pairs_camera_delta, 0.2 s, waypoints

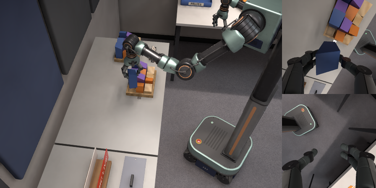R 574 -489 1969, 0 64 77, -49 -67 55, 59, tips 0 -39 145, 12 37 147, -12 38 147. L -51 -115 1571, 0 65 76, 98 -16 13, 42, tips 0 29 145, 12 -29 147, -12 -30 147. Base. Camera 1365, 0 -64 -77

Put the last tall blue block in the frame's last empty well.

R: position x=+0 y=+0 z=+0 rotation rx=-0.1 ry=+0.0 rz=+0.0 grip=+1 thumb thumb_x=+0 thumb_y=+0 thumb_z=+0 index index_x=+0 index_y=+0 index_z=+0 middle middle_x=+0 middle_y=+0 middle_z=+0 | L: position x=-5 y=-46 z=+19 rotation rx=+0.0 ry=+9.7 rz=+11.5 grip=-15 thumb thumb_x=+0 thumb_y=-25 thumb_z=-9 index index_x=+0 index_y=+22 index_z=-6 middle middle_x=+0 middle_y=+22 middle_z=-6 | base forward=+0 left=+0 turn_left=+0.0
